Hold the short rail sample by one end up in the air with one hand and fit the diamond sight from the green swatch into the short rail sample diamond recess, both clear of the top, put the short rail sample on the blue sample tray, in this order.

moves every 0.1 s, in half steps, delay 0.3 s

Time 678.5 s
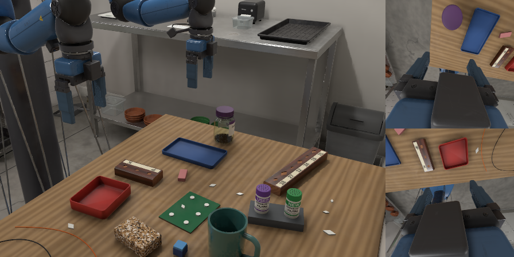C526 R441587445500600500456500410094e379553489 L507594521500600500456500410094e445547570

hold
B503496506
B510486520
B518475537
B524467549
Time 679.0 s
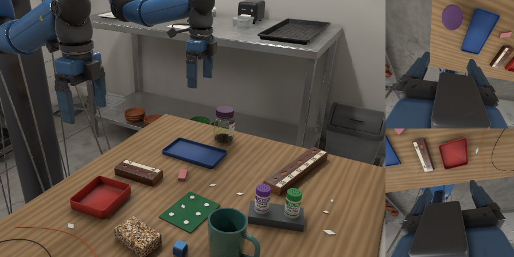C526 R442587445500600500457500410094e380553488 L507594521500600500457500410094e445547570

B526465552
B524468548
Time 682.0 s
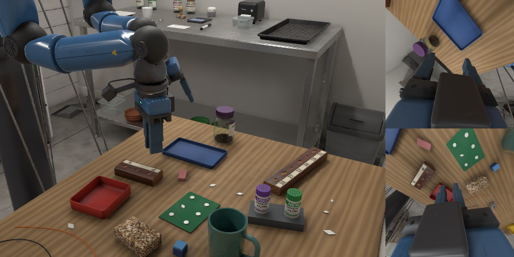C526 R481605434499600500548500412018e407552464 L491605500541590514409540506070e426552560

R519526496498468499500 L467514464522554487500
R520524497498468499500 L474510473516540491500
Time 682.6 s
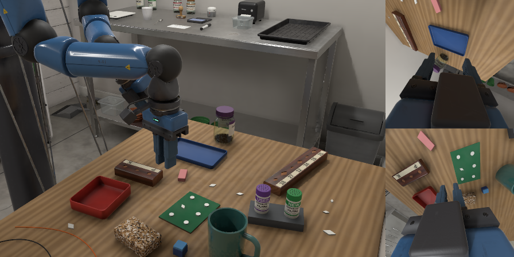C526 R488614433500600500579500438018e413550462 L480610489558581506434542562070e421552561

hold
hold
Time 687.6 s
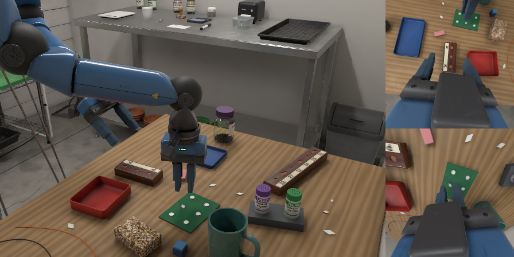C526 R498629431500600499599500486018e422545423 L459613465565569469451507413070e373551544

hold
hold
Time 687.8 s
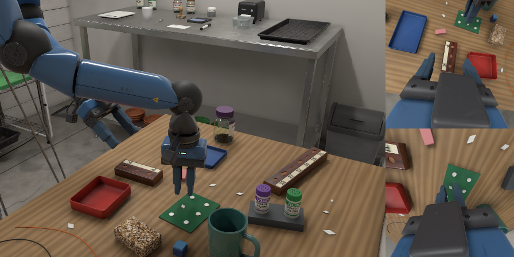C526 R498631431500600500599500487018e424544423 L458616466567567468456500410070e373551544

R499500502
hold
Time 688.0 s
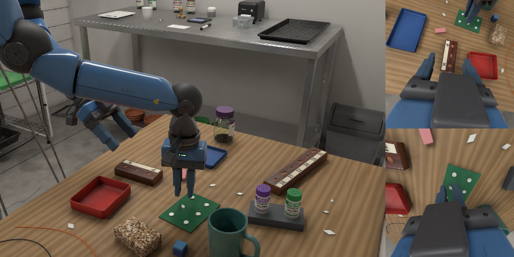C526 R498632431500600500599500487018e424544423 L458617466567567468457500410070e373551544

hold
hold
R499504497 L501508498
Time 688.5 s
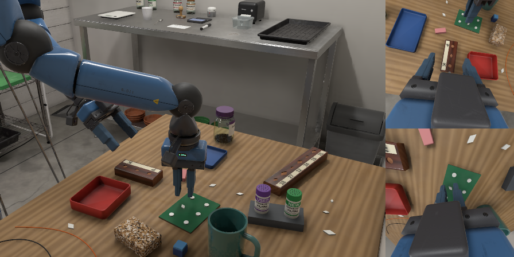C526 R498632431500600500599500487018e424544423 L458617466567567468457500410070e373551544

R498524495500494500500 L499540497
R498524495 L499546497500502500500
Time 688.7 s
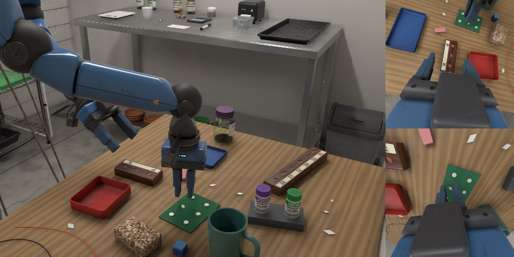C526 R497632431500600500599500487018e424544423 L458618465567567468457500410070e373551544

R500518496501498498500 L500546496
R499512497 L499542497
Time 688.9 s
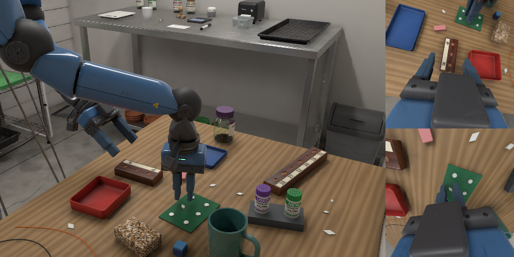C526 R497635430500600500599500489018e425543423 L458622465567567468457500410070e374551543

R498508499498498499500 L498538499
R500506500 L498530499
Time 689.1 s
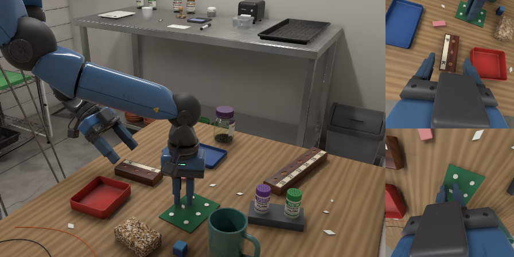C526 R497638430500600500600500491018e426542423 L458628465567566467456500410070e376552540

R499504502500500500500 L497522501
L500514500
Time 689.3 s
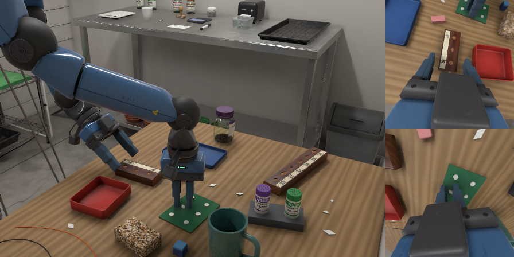C526 R497639430500600500600500491019e427542423 L458633464567566467456500410070e378552539

R500504500 L502508501
hold
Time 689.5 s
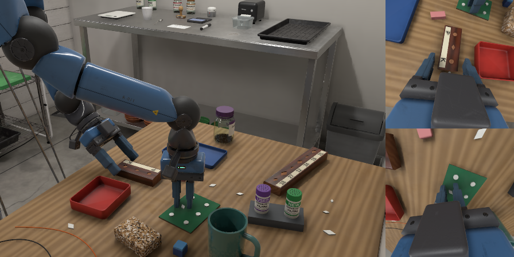C526 R497639430500600500600500491018e427542423 L458635464567566467456500410070e378553537

hold
L500500500
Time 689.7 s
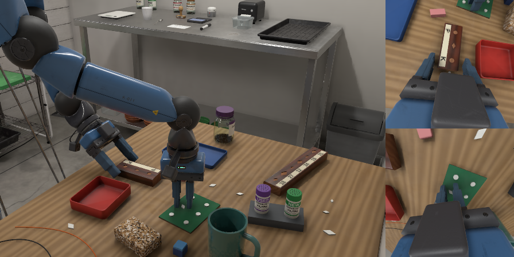C526 R497639430500600500600500491019e427542423 L458636464567566467456500410070e379553537

hold
hold
R500500500
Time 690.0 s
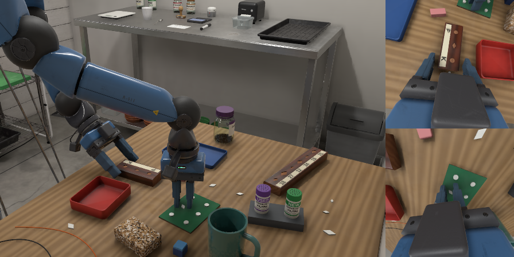C526 R497639430500600500600500491018e427542423 L458636464567567467456500410070e379553537

R500498500
hold
hold
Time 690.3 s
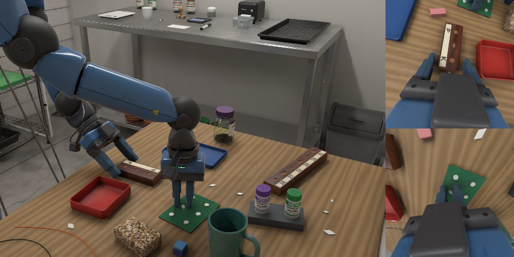C526 R497639430500600500600500491018e427542423 L458636464567567467456500410070e379553537

hold
hold
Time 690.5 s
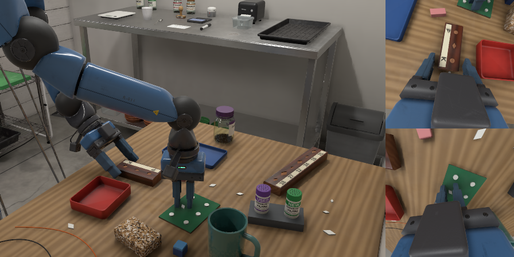C526 R497639430500600500600500491018e427542423 L458636464567567467456500410070e379553537

R500498500500500500496 L500500500500500500460
L500500500500500500460
L500500500500500500460
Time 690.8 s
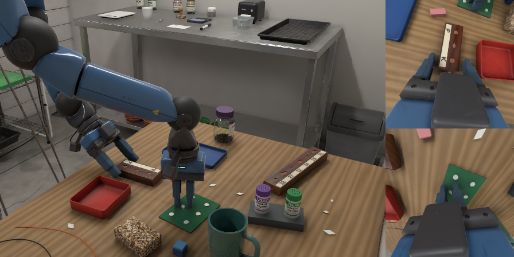C526 R497639430500600500600500491018e427542423 L458636464567567467456500410070e379553537

L500500500500500500460
R499500502500500500496 L500500500500500500460
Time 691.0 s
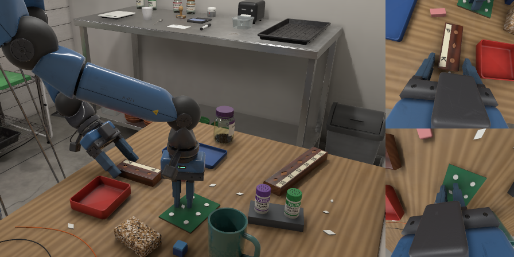C526 R497638430500600500600500491018e427542423 L458636464567567467456500410070e379553537

L500500500500500500490
R500500500500500500497 L500500500500500500490
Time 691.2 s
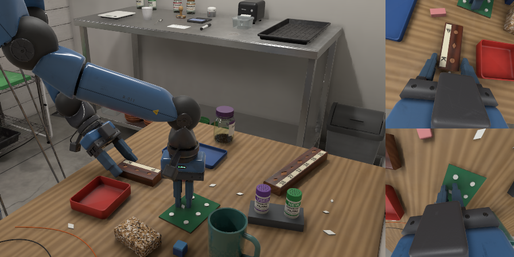C526 R497638430500600500600500491014e427542423 L458636464567567467456500410050e379553537

L500500500500500500490
R500500500500500500497
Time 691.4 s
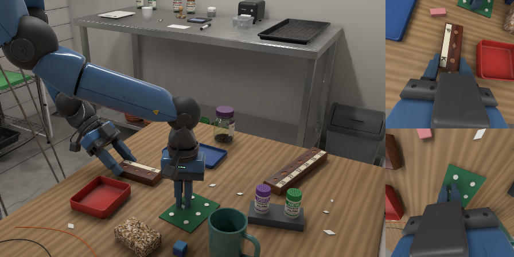C526 R497639430500600500600500491010e427542423 L458636464567567467456500410049e379553537

hold
hold
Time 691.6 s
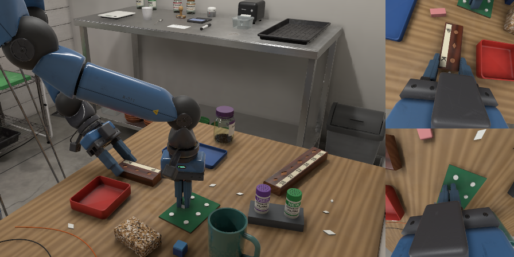C526 R497639430500600500600500491007e427542423 L458636464567567467456500410049e379553537

hold
hold
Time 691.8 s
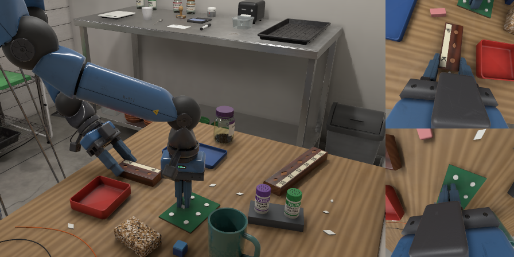C526 R497639430500600500600500491007e427542423 L458636464567567467456500410049e379553537

R500490500 L500490500
R500476500 L500478500500502500500
R497456507502500501500 L509464499500506500500
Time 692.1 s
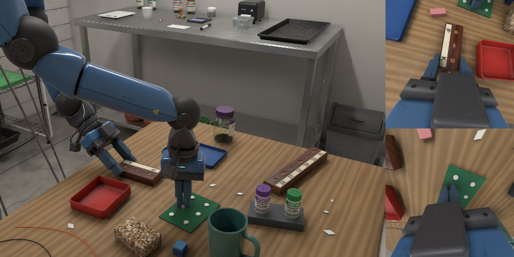C526 R497639430500600500600500491007e427542423 L458636464567567467456500410049e379553537

R496442518502498501500 L520454499500512500500
R495444526502496501500 L528460500500516500500
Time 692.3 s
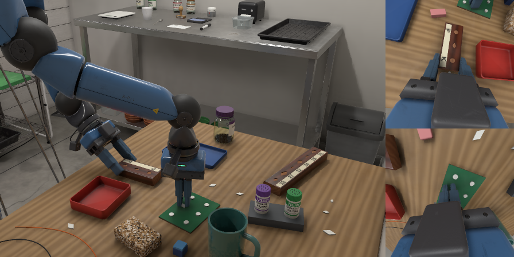C526 R497636430500600500600500491007e425543423 L458634465566567467455500411049e378552538

R496450528504496501500 L533470502501520498500
R498454529503498503500 L538472502501522498500
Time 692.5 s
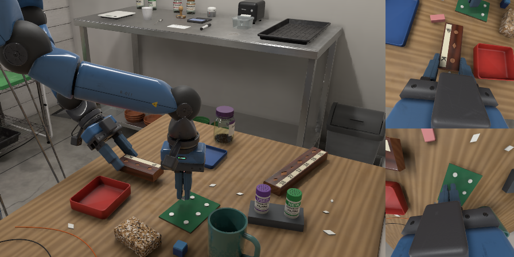C526 R497630432500600501600500492007e422545423 L460629464565567464451500413049e376552539

R497456531503498503500 L538472502500522500500
R496454533506496502500 L540474502500524500500
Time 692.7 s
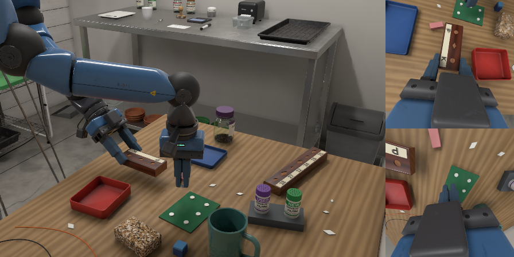C526 R496624435500600502600500493007e420546423 L464626465562567459445500417049e374552538

R494452532 L542474501501526498500
R494452534503498503500 L543472499499526497500
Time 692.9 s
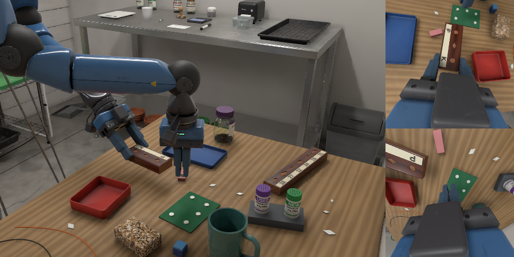C526 R496620437499600503600501494007e419546424 L467624465559567455440500420049e374552536

R493446542505496504500 L549468501498530499500
R493432553506494502500 L561462504500538500500
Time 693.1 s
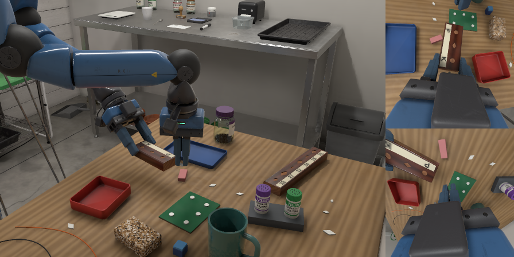C526 R496615441499600505600502495007e419546424 L472621465555567450433500426049e375553534

R487442557506494502500 L558464505501536498500
R483466556 L542474503501526498500
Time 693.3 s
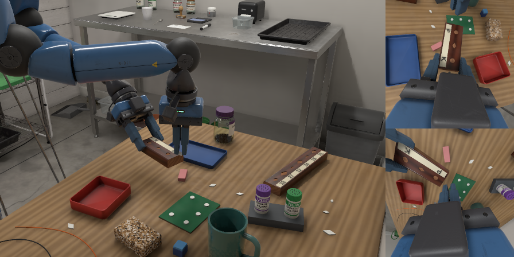C526 R495607446497600506600503497007e418546426 L478617465547567442423500436049e380553529

R483486545503500503500 L521486501500514500500
R484498530
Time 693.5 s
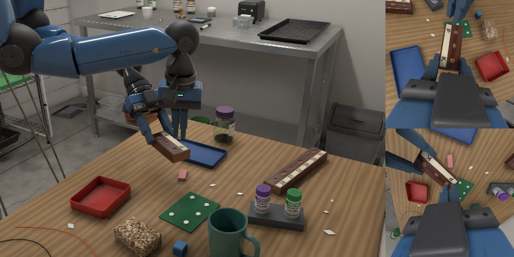C526 R493600453497600508600503499007e418546428 L485613466539566436415500448049e388554526

R490502515
hold
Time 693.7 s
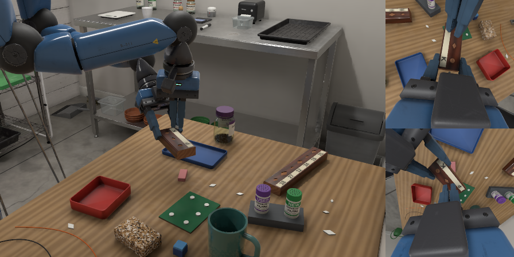C526 R492599457496600509600504499007e418546429 L488611466535566434412500453049e391554525

hold
R500500500
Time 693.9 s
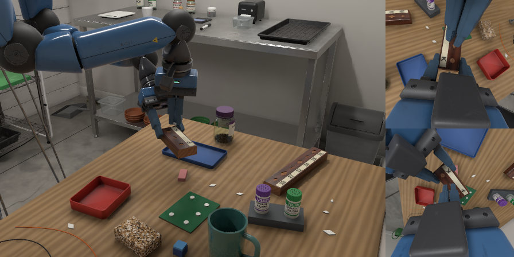C526 R490599460495599509600505499007e417546430 L488611466535567434411500453049e392554525

hold
hold
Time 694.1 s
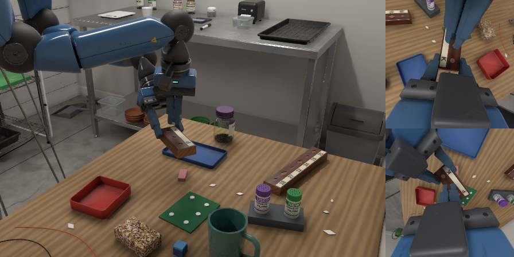C526 R490599460495599509600505499007e417546430 L488611466535567434412500453049e392554525

hold
hold
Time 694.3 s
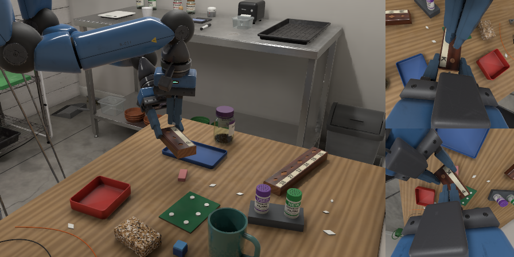C526 R490599460495599510600505499007e417546430 L488611466535567434412500453049e392554525

R500500500
R500508500
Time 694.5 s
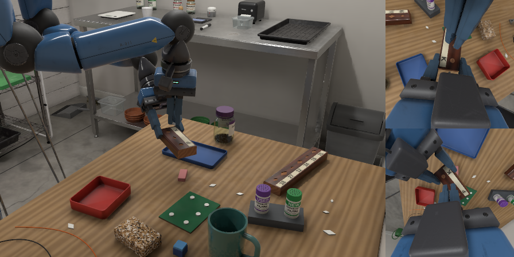C526 R490599460495599510600505499007e417546430 L488611466535567434412500453049e392554525

R500516500
R500524500
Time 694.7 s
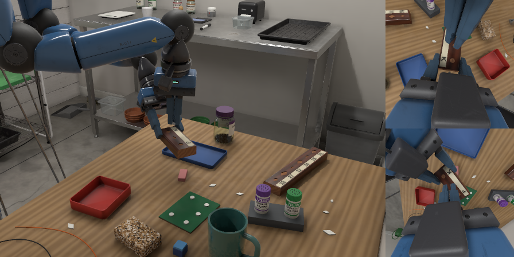C526 R490599460495599510600505499007e417546430 L488611466535567434412500453049e392554525

R498528499 L500498500
R498526499498498499500
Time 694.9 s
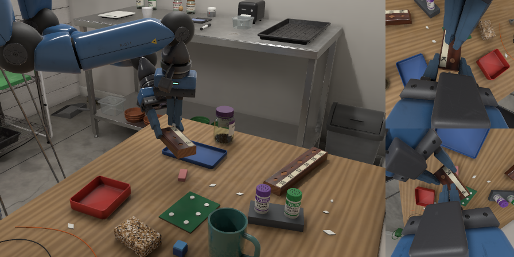C526 R490600460495599510600505499007e417546430 L488611466535567434412500453049e392554525

R500520500
R499512502
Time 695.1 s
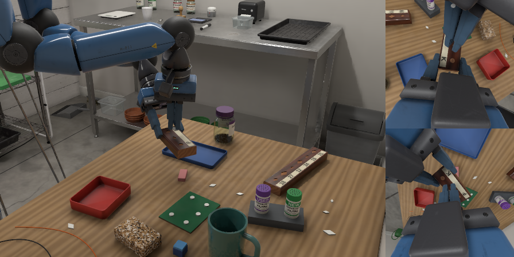C526 R490604460495599509600505499007e417546430 L488611466535567434412500453049e392554525

R499508502
R500506500
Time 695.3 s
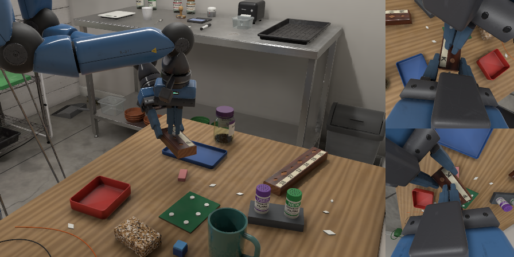C526 R490607460495600509600505500007e417546430 L488611466535567434412500453049e392554525

R500504500
hold
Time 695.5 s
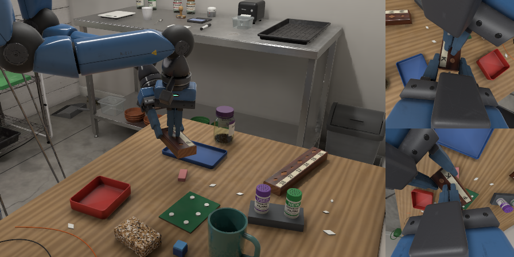C526 R490608460495600509600505500007e417546430 L488611466535567434412500453049e392554525

hold
R499500497
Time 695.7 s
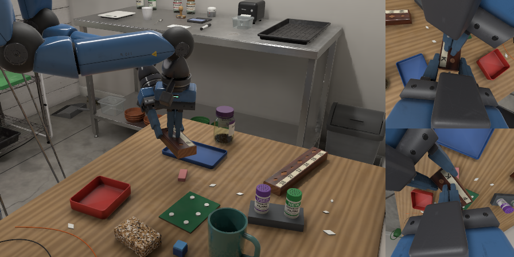C526 R490608460495600509600505500007e417546430 L488611466535567434412500453049e392554525

R501500496
R501500496
R501500496
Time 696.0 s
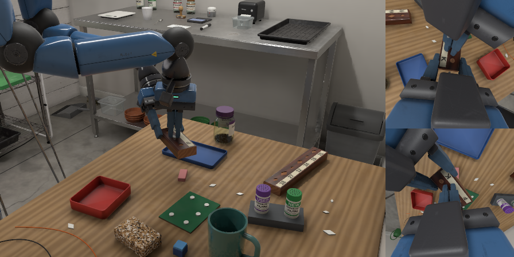C526 R490608460495600509600505500007e417546430 L488611466535567434412500453049e392554525

R501502496
R502502494
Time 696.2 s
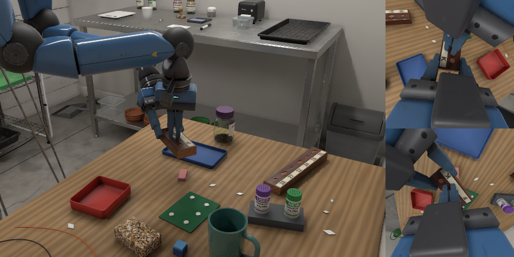C526 R491608460495600509600505500007e417546430 L488611466535567434412500453049e392554525

hold
R501502496497502497500
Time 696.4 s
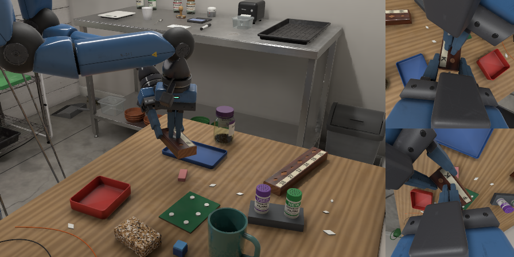C526 R491608460495599509600505500007e418546430 L488611466535567434412500453049e392554525

R501502498493500495500
R501504498489500494500
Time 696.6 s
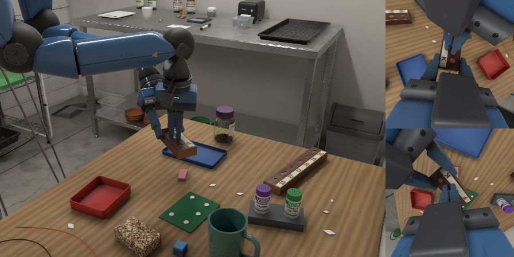C526 R491608459495599509600505500007e418546430 L488611466535567434412500453049e392554525

R500504500489500496500
R498502499493500497500
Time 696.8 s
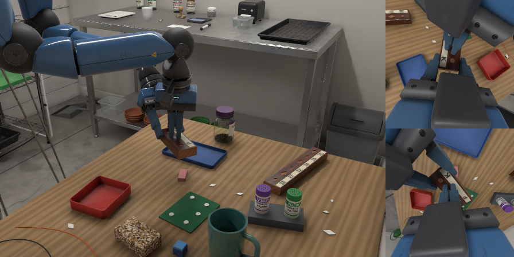C526 R491608459497600507600503500007e417546430 L488611466535567434412500453049e392554525

R499502502
hold
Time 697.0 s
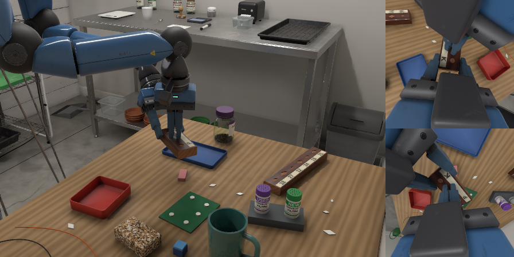C526 R491609459498600504600502499007e417546430 L488611466535567435412500453049e392554525

hold
hold
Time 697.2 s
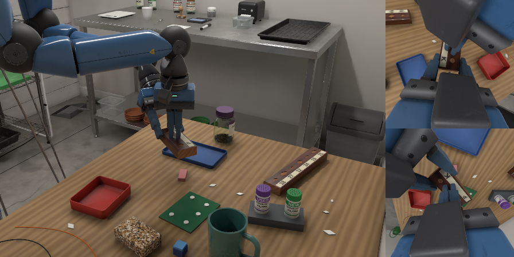C526 R491609460499600502600501499007e416546431 L488611466535567434412500453049e392554525

hold
R500500500500500500507
hold
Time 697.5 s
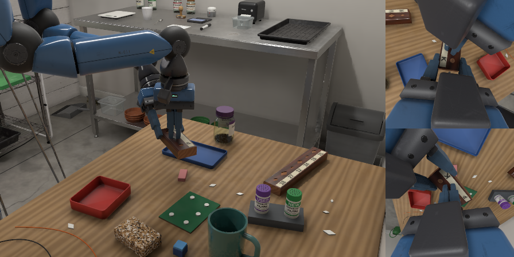C526 R491609460499600502600501499007e416546431 L488611466535567434412500453049e392554525

hold
hold
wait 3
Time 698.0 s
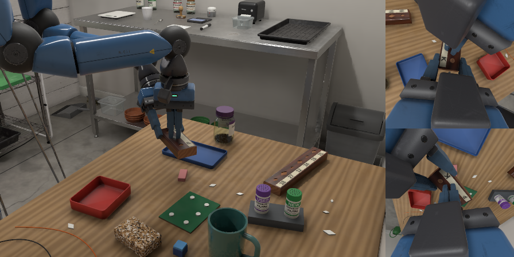C526 R491609460499600502600501499007e416546431 L488611466535567434412500453049e392554525

hold
R500496500
R501490498
R504478491
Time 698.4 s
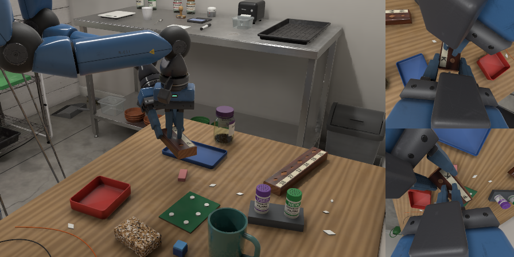C526 R491609460499600502600501499013e416546431 L488611466535567434412500453049e392554525

R506472485
R504480489
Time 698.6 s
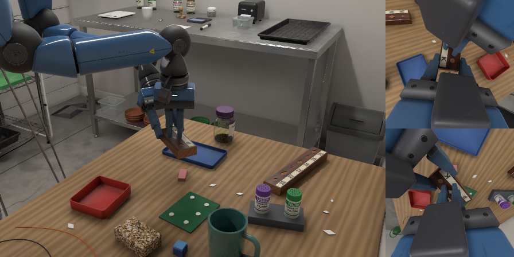C526 R491608459499600502600501499014e416546431 L488611466535567434412500453049e392554525

hold
hold
